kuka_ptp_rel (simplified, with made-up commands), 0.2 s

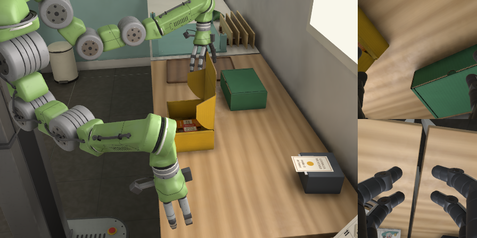R joints 39 -2 79 37 132 141 -12, 475 -483 1017, 14 3 -99, -19 98 0, 35, tips 18 -25 146, 18 26 147, -18 25 146, -18 -26 147. L joints 17 33 53 24 66 -146 -76, 617 323 1042, -1 -14 -99, 51 85 -12, 126, tips 18 76 145, 18 -76 146, -18 -76 146, -18 76 146. Torso joints 756. Base. Camera 476 -1116 1711, 2 84 -55, 100 -4 -3

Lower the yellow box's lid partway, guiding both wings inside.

R: PTP_REL {A1 -0.20, A2 -0.08, A3 0.09, A4 0.06, A5 -0.14, A6 0.05, A7 0.13}
R: GRIP(35.4)
L: PTP_REL {A1 0.11, A2 0.32, A3 -0.51, A4 0.03, A5 -0.11, A6 0.21, A7 -0.27}
SET_base({forward -3.8, left -19.6, turn_left -0.23})
